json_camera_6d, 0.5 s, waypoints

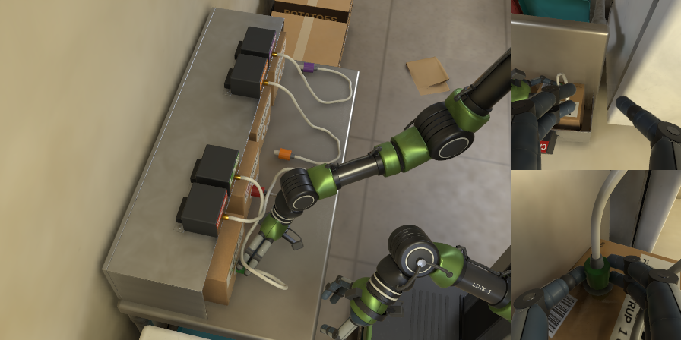R -22 231 1306, -57 82 3, -11 -4 -99, 22, tips 0 -18 144, 12 21 146, -12 21 146. L 148 285 1087, -51 39 77, -22 81 -55, 48, tips 0 33 145, 12 -32 147, -12 -32 147. Base. Camera 2000, 0 -56 -83
{"right": {"position": [-0.022, 0.231, 1.306], "rotation": [0.814, 0.570, -0.114, -0.109, -0.043, -0.993], "gripper": 0.022, "thumb": [0.000, -0.018, 0.144], "index": [0.012, 0.021, 0.146], "middle": [-0.012, 0.021, 0.146]}, "left": {"position": [0.148, 0.285, 1.087], "rotation": [0.835, 0.443, 0.327, -0.216, 0.809, -0.547], "gripper": 0.048, "thumb": [0.000, 0.033, 0.145], "index": [0.012, -0.032, 0.147], "middle": [-0.012, -0.032, 0.147]}, "base": [0.000, 0.000, 0.000]}

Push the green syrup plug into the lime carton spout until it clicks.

{"right": {"position": [-0.023, 0.230, 1.305], "rotation": [0.811, 0.574, -0.117, -0.111, -0.046, -0.993], "gripper": 0.008, "thumb": [0.000, 0.010, 0.129], "index": [0.012, -0.002, 0.137], "middle": [-0.012, -0.003, 0.137]}, "left": {"position": [0.147, 0.286, 1.088], "rotation": [0.836, 0.442, 0.324, -0.216, 0.809, -0.547], "gripper": 0.048, "thumb": [0.000, 0.033, 0.145], "index": [0.012, -0.033, 0.147], "middle": [-0.012, -0.032, 0.146]}, "base": [0.000, 0.000, 0.000]}
